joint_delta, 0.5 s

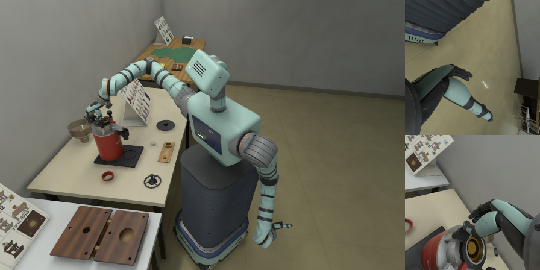R joints -45 106 60 116 95 -81 91, 455 -453 998, 1 0 -100, 86 -51 0, 14, tips 21 37 99, 17 63 105, 3 64 106. L joints -27 -2 22 84 29 -132 -25, -130 396 583, -89 44 7, 31 49 82, 81, tips 13 10 103, 18 -89 104, 3 -90 105. Torso joints 186. Base. Camera 634 541 1633, -53 -58 -62, -77 64 5

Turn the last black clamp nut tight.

R499541484479497524507537t478461503i500500500m500500500 L499499500502500499500500 B500500500
